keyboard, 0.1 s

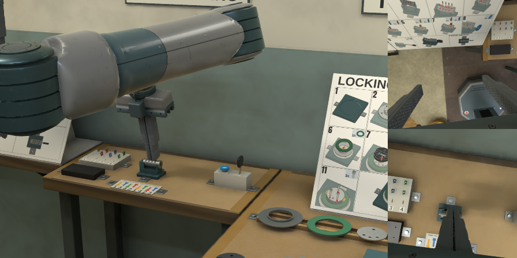R -107 533 1463, 10 98 20, 90 0 -43, 1. L -524 284 1528, 0 100 0, 94 0 -35, 128. Camera 590, -1 31 95, 100 2 0

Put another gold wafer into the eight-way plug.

-
